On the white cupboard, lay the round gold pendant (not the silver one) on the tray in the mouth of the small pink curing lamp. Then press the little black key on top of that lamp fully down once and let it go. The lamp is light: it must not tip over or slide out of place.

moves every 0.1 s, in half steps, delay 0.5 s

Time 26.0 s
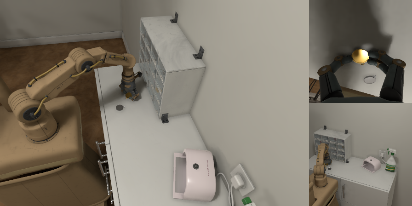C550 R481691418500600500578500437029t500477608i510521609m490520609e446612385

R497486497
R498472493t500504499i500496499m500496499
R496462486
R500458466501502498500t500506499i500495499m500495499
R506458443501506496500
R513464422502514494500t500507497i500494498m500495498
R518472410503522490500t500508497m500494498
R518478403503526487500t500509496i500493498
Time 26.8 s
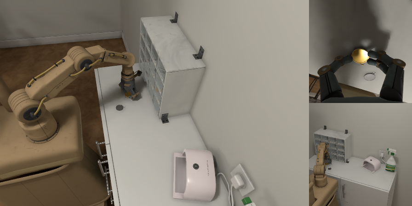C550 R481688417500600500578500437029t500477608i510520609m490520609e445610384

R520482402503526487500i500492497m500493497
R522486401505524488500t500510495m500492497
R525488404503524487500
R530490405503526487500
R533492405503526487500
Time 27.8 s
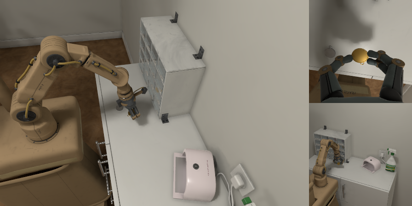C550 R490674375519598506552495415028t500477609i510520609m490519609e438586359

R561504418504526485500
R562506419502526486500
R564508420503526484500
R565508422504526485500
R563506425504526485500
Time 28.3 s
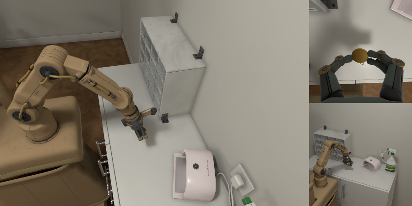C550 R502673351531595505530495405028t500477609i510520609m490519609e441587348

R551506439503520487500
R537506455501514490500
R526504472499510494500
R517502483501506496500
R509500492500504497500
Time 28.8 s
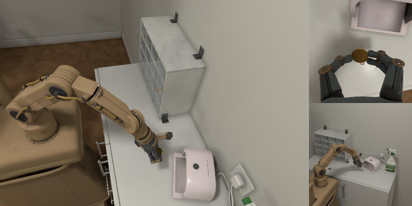C550 R519674329543590500506498400028t500477609i510520609m490519609e449596339

R504500495
hold
hold
hold
hold
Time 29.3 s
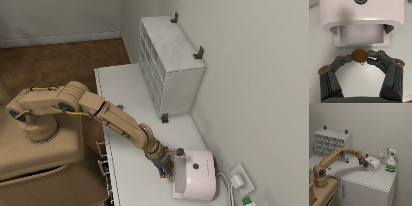C550 R528675319549587497493500400028t500477609i510520609m490519609e453604334

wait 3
R511508499501502496500
R524516499501504493500
R533522499498506490500
R539526496497508487500
R542528496499508486500
R542526496500508487500
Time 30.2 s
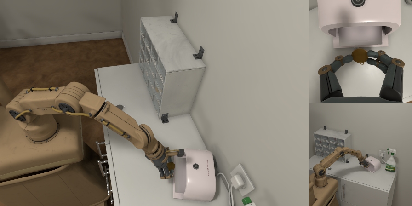C550 R528675318550587496492499400028t500477609i510520609m490519609e454604334

R537522497
R528516497
R518512497
R510510498
R507508498498500499500
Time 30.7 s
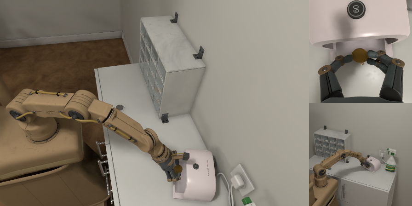C550 R537681318557582492486500401028t500477609i510520609m490519609e458613335

R506508499
R506506499t500511494i500493497m500493498
hold
R501502498
hold
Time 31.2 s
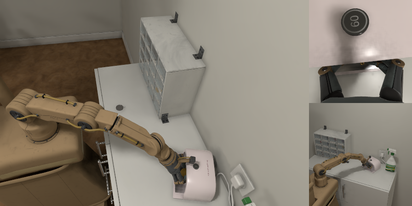C550 R544685317559580491484500401028t500477609i510520609m490519609e461625335

hold
Rt500505498i500496499m500496499
Rt500501500i500499500m500499500
Rt500499500i500501500m500501500
Rt500498500i500502500m500502500
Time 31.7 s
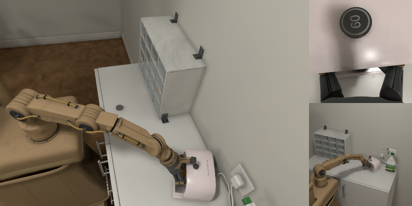C550 R545687317559580491484500401028t500477609i510520610m490519610e461628335

Rt500497500i500503500m500503500
Rt500494500i500507500m500508500
Ri500507499
Ri500505499
Rt500499499m500502499
hold
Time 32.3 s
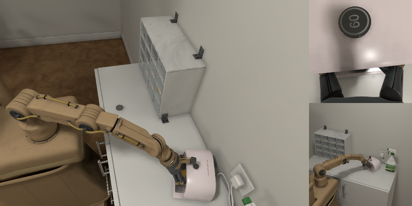C550 R545687317559580491484500401030t500477609i510521610m490520610e461628335

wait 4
R497496500502500501500
R490490499502500504500
R480478502502502507500
R468464504502502510500
R458450509502502510500
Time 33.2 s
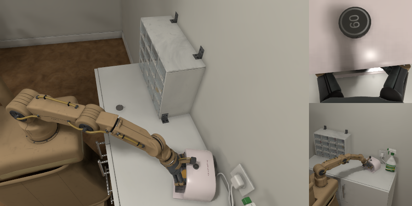C550 R545687317559580491484500401042t500471608i510528609m490527609e461628335

R452436514502504510500
R469428518499506504500
R506426518496504492500
R544440513496504483500
R572464508495504478500
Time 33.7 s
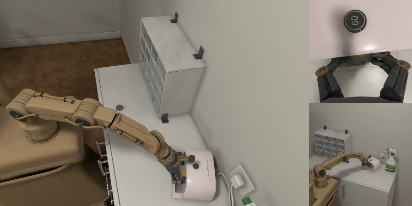C550 R540682317556583491483501401042t500471608i510528609m490527609e460619335

R577486504495502475500
R564498501495502478500
R544502497497500485500
R528502497499500489500
R515500497499500492500
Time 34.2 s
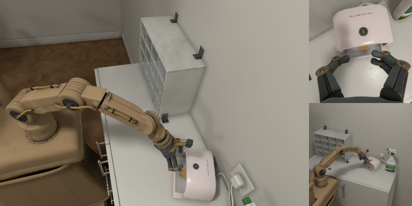C550 R538664322558580488479500402042t500471608i510528609m490527609e455605339

R508500499
hold
hold
hold
hold
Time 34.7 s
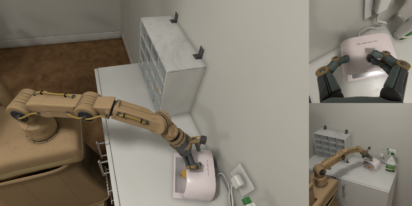C550 R553662322570570484478500402042t500471608i510528609m490527609e461619339

R501504498
R501508498
R500512497
R500512497
R501508498
R501508498
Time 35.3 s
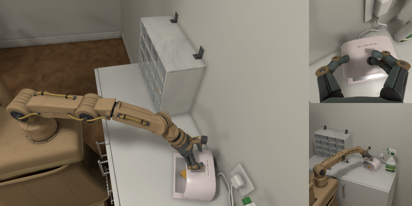C550 R554662322571568484478500402042t500471608i510528609m490527609e461621339

R501506498
R501506498
R500508500
R500510500m500501501
R501500498500500500500
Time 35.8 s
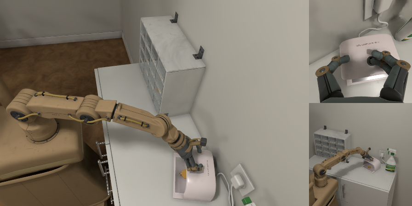C550 R554665322571568484478500402042t500471608i510528609m490527609e461622339

hold
Rm500502502
hold
hold
hold
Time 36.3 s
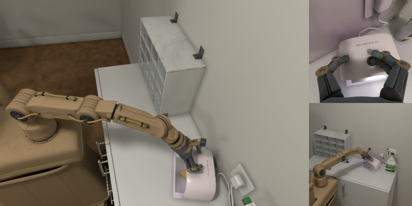C550 R554665322572568484478500402042t500471608i510528609m490527608e461622339

R500494500
R500486500
R501478498
R501474498m500500499
R500482500m500499499
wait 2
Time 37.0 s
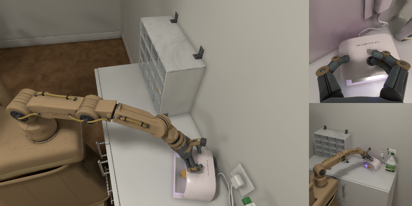C550 R554664322572568484478500402043t500471608i510528609m490528610e461622339

hold
R491498498502500501500t500495503i500505503m500506503
R478494498502500504500t500491508i500511510m500511510
R457490495502500510500t500490510i500508509m500508509
R435488493504500514500i500506506m500506506
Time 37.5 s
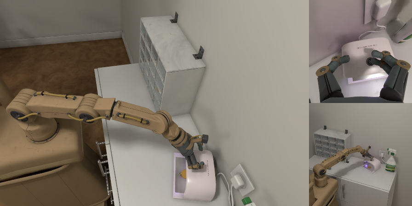C550 R554660322572568484478500402043t500471608i510528609m490528609e461621339

R423488493504500517500i500503503m500503503
R417492493505500519500
R414502493503500521500i500501501
R417510493505500519500
R433510493504500517500t500499500
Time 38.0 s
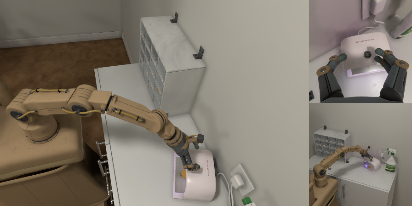C550 R547658321568571485478500402061t500462616i510537618m490537618e458611339

R453508494503500513500t500499500
R471508497502500510500
R486504498
hold
hold
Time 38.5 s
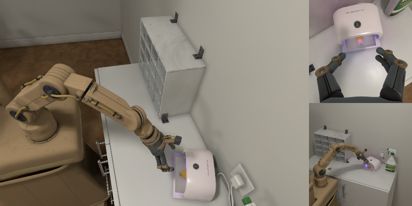C550 R525658319557581488478501402065t500460619i510540620m490540620e446593338

R501502498
hold
hold
hold
hold
hold
